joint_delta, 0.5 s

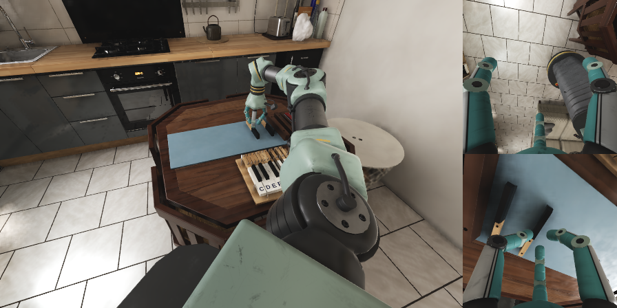R joints 104 74 -120 45 -105 97 67, 386 -733 820, 0 0 -100, 62 78 0, 26, tips 0 -22 147, 18 11 146, -18 10 147. L joints 122 25 -99 78 -106 124 -80, 523 136 1081, 0 0 -100, 0 -100 0, 142, tips 0 82 147, 71 -41 147, -71 -41 147. Torso joints 256. Base. Head -56 43. Camera 72 -72 1297, 41 -61 -68, -83 -56 0

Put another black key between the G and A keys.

R474501509497522477500499t500500500i500500500m500500500 L500499500499500500499500 B500500500
